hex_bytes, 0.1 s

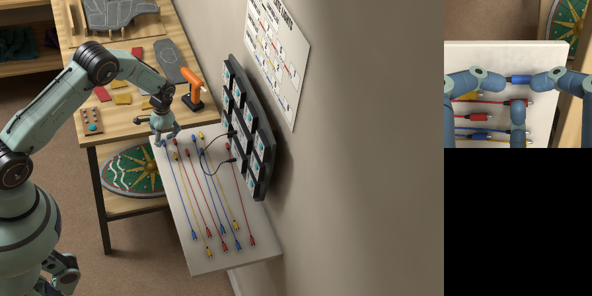R -133 1593 1478, 0 100 -1, 23 1 97, 29, tips 0 -23 132, 19 11 132, -19 11 132. Base. Camera 2425, 4 74 67, 100 -5 0

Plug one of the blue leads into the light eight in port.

80280F861800800800CC6800800800800800800800800800800800800
